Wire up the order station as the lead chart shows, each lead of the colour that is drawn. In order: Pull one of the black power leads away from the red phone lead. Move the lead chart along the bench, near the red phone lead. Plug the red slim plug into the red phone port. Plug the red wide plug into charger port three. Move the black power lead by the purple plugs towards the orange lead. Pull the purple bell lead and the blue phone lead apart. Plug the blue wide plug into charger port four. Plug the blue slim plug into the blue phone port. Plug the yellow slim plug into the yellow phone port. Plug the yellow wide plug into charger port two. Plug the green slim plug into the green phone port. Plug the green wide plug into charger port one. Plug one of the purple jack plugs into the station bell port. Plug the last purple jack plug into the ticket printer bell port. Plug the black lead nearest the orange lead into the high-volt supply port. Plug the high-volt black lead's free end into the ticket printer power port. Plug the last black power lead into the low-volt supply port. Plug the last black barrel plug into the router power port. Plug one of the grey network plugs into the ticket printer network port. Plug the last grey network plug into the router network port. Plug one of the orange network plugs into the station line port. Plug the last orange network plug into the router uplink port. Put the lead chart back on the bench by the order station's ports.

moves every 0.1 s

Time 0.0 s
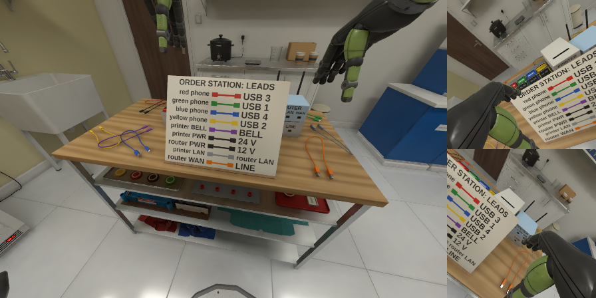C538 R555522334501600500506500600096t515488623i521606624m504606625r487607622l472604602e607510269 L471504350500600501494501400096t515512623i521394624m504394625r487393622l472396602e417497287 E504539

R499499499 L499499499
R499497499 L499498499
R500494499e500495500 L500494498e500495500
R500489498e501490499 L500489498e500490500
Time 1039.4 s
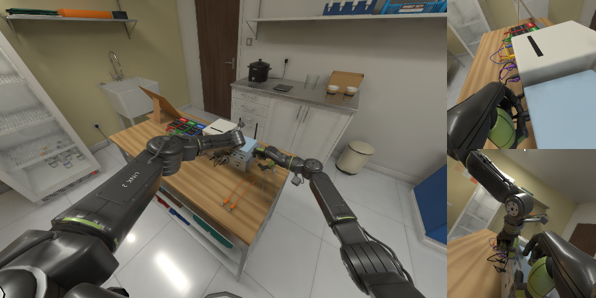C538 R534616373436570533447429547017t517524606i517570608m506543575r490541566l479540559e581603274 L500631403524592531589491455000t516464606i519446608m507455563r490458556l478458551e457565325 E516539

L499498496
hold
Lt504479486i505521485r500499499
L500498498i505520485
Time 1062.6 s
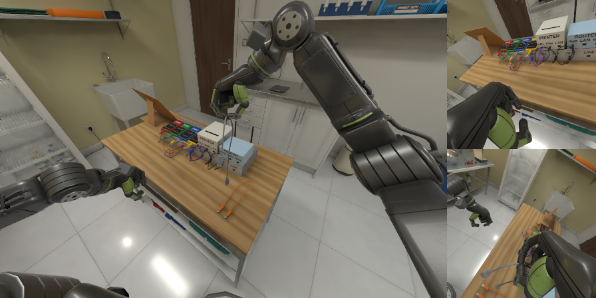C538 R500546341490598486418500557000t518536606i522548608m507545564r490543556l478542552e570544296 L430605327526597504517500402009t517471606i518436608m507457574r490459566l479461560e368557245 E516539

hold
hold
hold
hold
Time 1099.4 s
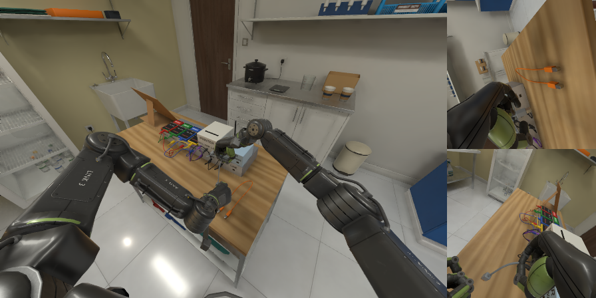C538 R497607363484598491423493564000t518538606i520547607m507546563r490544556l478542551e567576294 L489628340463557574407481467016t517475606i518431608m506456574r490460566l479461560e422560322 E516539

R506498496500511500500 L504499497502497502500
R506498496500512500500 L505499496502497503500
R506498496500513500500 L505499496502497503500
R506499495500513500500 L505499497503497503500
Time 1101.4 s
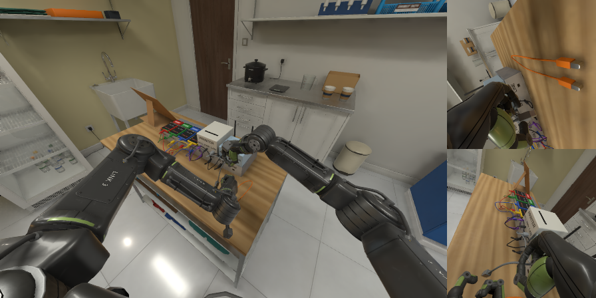C538 R501607361481598498454493589000t518538606i520547607m507546563r490544556l478542551e576578290 L492629351440545566420474446016t517475606i518431608m506456574r490460566l479461560e437564325 E516539

L495500507
L495499507
L496499506
L498499503
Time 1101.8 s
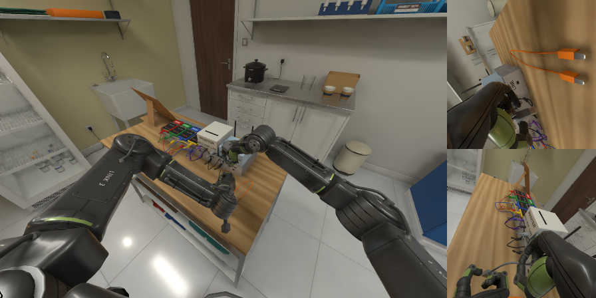C538 R501607361481598498454493589000t518538606i520547607m507546563r490544556l478542551e577578290 L490630354440545566420474446016t517475606i518431608m506456574r490460566l479461560e435563325 E516539

hold
hold
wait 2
L500499499
L499498500t501495500i500505500
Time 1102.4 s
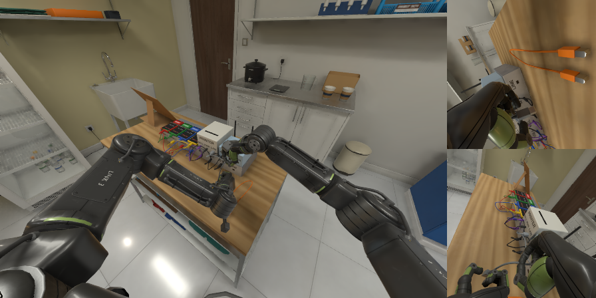C538 R501607361481598498454493589000t518538606i520547607m507546563r490544556l478542551e577578290 L490630355440545566420474446016t517475606i518431608m506456574r490460566l479461560e434563325 E516539

hold
Li500505500
L501499499i500505500
Lt500499500i501505500
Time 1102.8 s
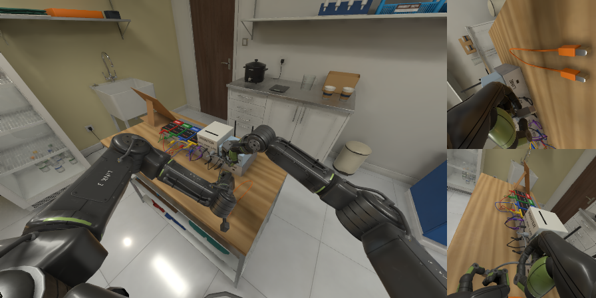C538 R501607361481598498454493589000t518538606i520547607m507546563r490544556l478542551e577578290 L490630355440545566420474446007t518470606i518438608m506456574r490460566l479461560e434563325 E516539

Lt500498500i501505500
Lt500497500i501505500
Lt500496500i500505500
Lt500499499i500502499
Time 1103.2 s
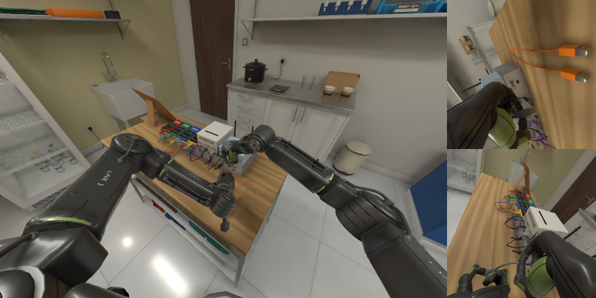C538 R501607361481598498454493589000t518538606i520547607m507546563r490544556l478542551e577578290 L490630355440545566420474446004t517468607i518442609m506456574r490460566l479461560e434563325 E516539

Lt501497498i501504497m500500498r500500498l500500498
Lt501494496i501506495m500500497r500500497
Lm500500497r500500497l501500497
Lt500493497i501508496m500500497r500500497
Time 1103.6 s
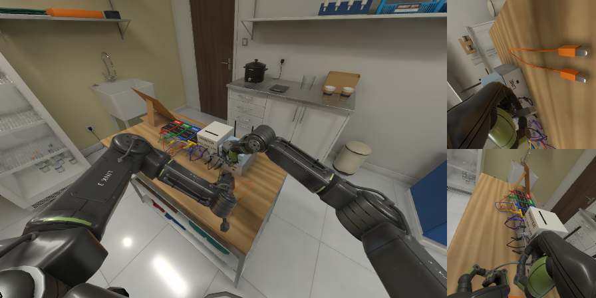C538 R501607361481598498454493589000t518538606i520547607m507546563r490544556l478542551e577578290 L490630355440545566420474446003t518467606i518441608m506456571r490460563l479461557e434563325 E516539

Lm500500497r500500497l501499497
Lm500500497r500500497
hold
Lm500500497r500499497l500500498
Lt500492496i502511495m500500497l500500498
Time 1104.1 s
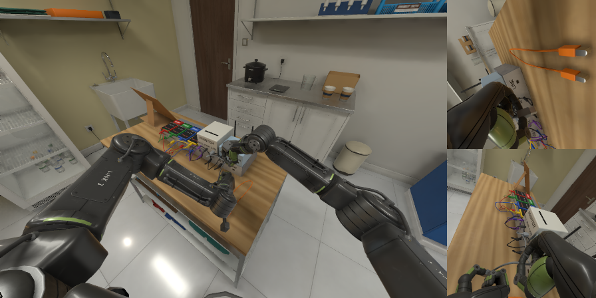C538 R501607361481598498454493589000t518538606i520547607m507546563r490544556l478542551e577578290 L490630355440545566420474446003t518467606i518441608m506456567r490459559l479460554e434563325 E516539

Lt501485492i503516490m500500497
Lt502480488i505521486m500499498r499499499l500499499
Li504521485m500499498r499499499l500499499
Lt502479487l500499499
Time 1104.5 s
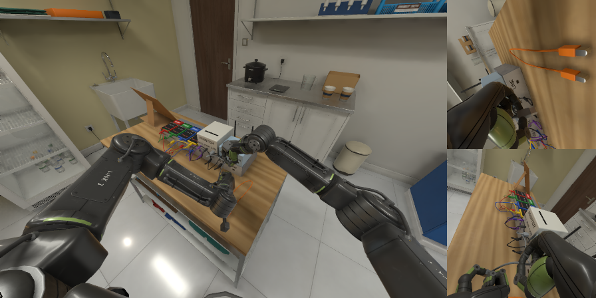C538 R501607361481598498454493589000t518538606i520547607m507546563r490544556l478542551e577578290 L490630355440545566420474446003t518467607i519442609m506455564r490458557l478459552e434563325 E516539

Lr500499499l500499499
Lm500500499
Rt501509495i502492494m500499500
Rt500504497i500499497m500499503r500499502l500499501
Rt500495501i499512500r500498505l501498505
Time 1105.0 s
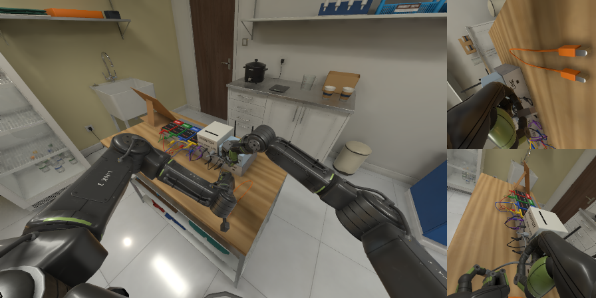C538 R501607361481598498454493589000t518538605i520549606m507545564r490543557l478542551e577578290 L490630355440545566420474446003t518467607i519442609m506455563r490458557l478458551e434563325 E516539

Rt499490499i497521501m500497508r500496507l501497506
Rt499486502i497520501m499499509r500498507l501498507
Rt499489502l500499504
Rt500495501i500504500r500501503
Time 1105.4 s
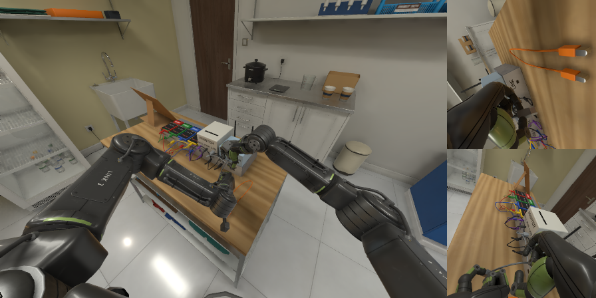C538 R501607361481598498454493589017t517524607i517570607m506543573r490540564l479539559e577578290 L490630355440545566420474446003t518467607i519442609m506455563r490458557l478458551e434563325 E516539

Rr500500502l500500501 Li504522484r500499499
R500498499i500499500m500500501
R502492499
R503484498
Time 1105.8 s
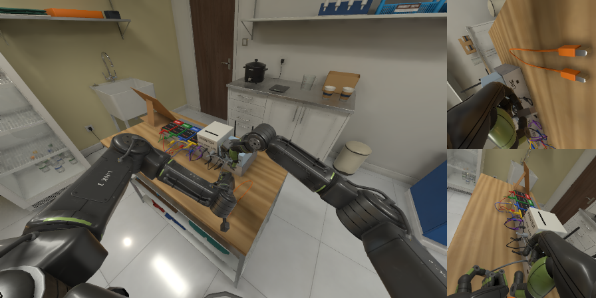C538 R502605361481598498454493589018t517524607i517570607m506543574r490540566l479539559e577577290 L490630355440545566420474446003t518467607i519442609m506455563r490457556l478458551e434563325 E516539

R504480498
R504480499
R504482499
R503485499
